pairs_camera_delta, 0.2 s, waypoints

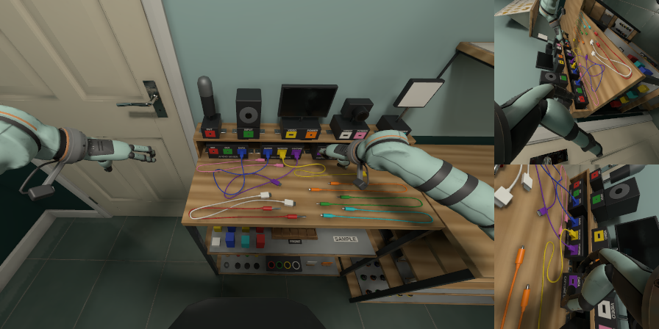R 278 -8 594, 30 36 88, -71 -54 46, 17, tips 14 18 90, 14 61 91, 5 36 62. L -287 -3 452, -17 29 94, -93 28 -25, 81, tips 13 10 103, 18 -89 104, 3 -90 105. Base. Head 0 41. Camera 1363, 0 -66 -75

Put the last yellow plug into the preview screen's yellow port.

R: position x=+40 y=+0 z=+0 rotation rx=-0.1 ry=+8.6 rz=+9.1 grip=+1 thumb thumb_x=+0 thumb_y=+0 thumb_z=+0 index index_x=+0 index_y=+0 index_z=+0 middle middle_x=+0 middle_y=+0 middle_z=+0 | L: position x=+0 y=+0 z=+0 | base forward=+0 left=+0 turn_left=+0.0
